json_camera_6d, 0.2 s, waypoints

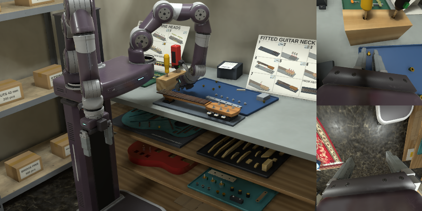R -216 147 1437, 5 92 39, 63 -33 70, 94. L 114 -100 2128, -35 32 88, 88 -22 43, 21. Base. Camera 767, -5 -92 -39
{"right": {"position": [-0.216, 0.147, 1.437], "rotation": [-0.772, -0.214, 0.599, 0.634, -0.327, 0.700], "gripper": 0.094}, "left": {"position": [0.114, -0.100, 2.128], "rotation": [-0.335, -0.920, 0.203, 0.876, -0.225, 0.428], "gripper": 0.021}, "base": [0.000, 0.000, 0.000]}

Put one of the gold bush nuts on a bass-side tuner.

{"right": {"position": [-0.216, 0.147, 1.437], "rotation": [-0.772, -0.214, 0.599, 0.634, -0.327, 0.700], "gripper": 0.094}, "left": {"position": [0.111, -0.097, 2.135], "rotation": [-0.336, -0.920, 0.204, 0.876, -0.226, 0.426], "gripper": 0.021}, "base": [0.000, 0.000, 0.000]}
